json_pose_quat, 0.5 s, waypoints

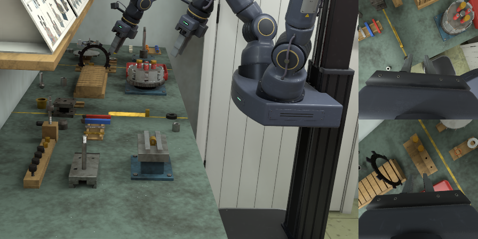R 624 -222 94, 43 -11 -90, -46 -88 -11, 25. L 429 237 194, 36 -22 -91, -51 -86 1, 30. Base. Camera 607 1759 507, -12 -94 -33, -99 11 7
{"right": {"position": [0.624, -0.222, 0.094], "rotation": [0.001, 0.944, -0.241, 0.227], "gripper": 0.025}, "left": {"position": [0.429, 0.237, 0.194], "rotation": [0.060, 0.942, -0.258, 0.207], "gripper": 0.030}, "base": [0.000, 0.000, 0.000]}

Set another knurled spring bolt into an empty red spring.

{"right": {"position": [0.694, -0.278, 0.067], "rotation": [0.001, 0.965, -0.014, 0.261]}}
